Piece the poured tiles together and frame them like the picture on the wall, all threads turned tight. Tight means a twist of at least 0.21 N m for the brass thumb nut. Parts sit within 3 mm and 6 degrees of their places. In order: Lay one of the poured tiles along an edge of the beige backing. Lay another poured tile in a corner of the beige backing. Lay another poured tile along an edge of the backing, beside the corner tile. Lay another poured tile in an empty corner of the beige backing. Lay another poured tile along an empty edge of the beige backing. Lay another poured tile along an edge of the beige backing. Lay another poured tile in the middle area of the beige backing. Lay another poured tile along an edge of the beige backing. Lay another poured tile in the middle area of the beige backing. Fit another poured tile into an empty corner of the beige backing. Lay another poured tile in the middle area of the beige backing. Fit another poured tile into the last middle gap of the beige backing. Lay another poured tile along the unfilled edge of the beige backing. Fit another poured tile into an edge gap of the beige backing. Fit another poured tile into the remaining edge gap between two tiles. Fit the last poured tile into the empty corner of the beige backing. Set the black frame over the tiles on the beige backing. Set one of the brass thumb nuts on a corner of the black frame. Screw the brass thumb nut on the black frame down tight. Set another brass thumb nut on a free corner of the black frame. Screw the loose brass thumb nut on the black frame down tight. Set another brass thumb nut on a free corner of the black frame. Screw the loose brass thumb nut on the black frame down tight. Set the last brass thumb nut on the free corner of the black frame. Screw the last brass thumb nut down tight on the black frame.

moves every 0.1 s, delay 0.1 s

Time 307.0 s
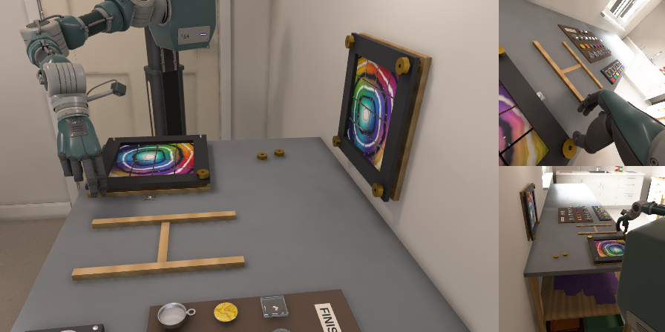C527 R422600424500600500546501411038t512525623i524578625m506578625r490541566l478539559e366542516

R495499512t500492501
R499500514t503491501
R503500514t505489502
R508500513t507490502
R513500509t510493501
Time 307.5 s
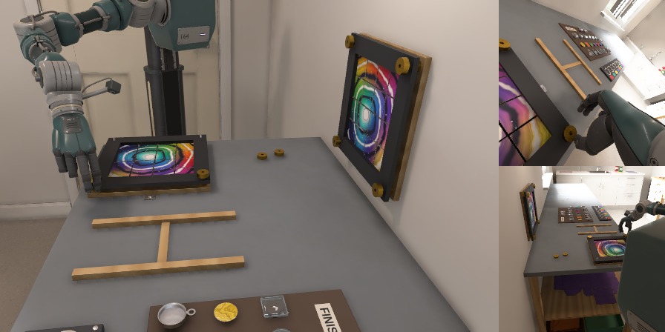C527 R418599428499600500547500412045t507518623i524578625m506578625r490541566l478539559e361539518

R515500505t511498501
R515499499t510502500
R513499495t507506500
R508499491t503508500
R503499490t500507500
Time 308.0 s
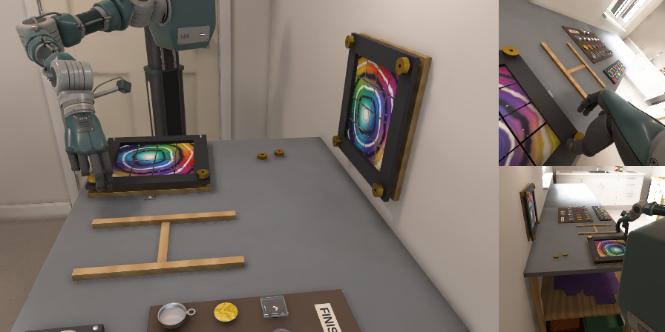C527 R424599430499600500547501412054t520509625i524578625m506578625r490541566l478539559e364541517

R497499491t498506500
R493499492t496505500
R489499495t494503500
R487499498t492502500
R486499503t490498500
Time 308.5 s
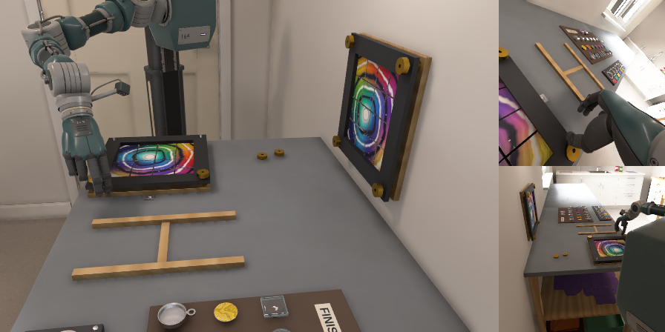C527 R424599425500600501547501412043t523520625i524578625m506578625r490541566l478539559e367543515

R487499508t489494500
R491500513t490490500
R495500516t491485501
R501500516t497481501
R507501514t502481501
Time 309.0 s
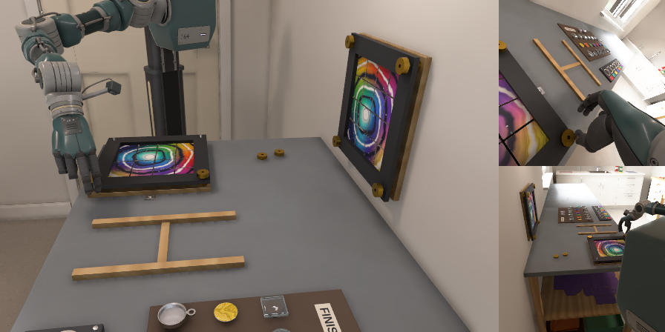C527 R419599427500600500546500411036t508526623i524578625m506578625r490541566l478539559e362540518

R512502509t505486501
R514500504t507494501
R513499499t506500501
R510499495t506504501
R506499492t504508500
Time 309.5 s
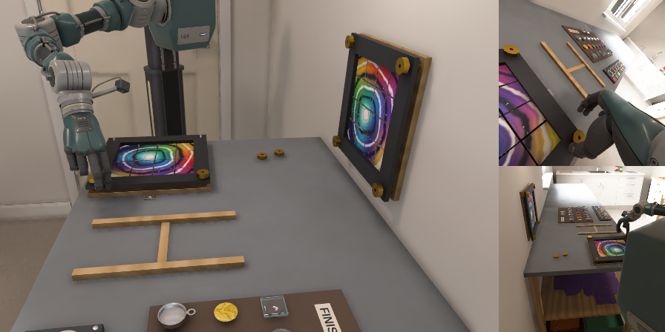C527 R423599430499600500547501412059t513504624i524578625m506578625r490541566l478539559e363540518

R503499490t502511500
R497499490t499513500
R492499491t496513500
R487499494t494511499
R485499497t492508499e497495501
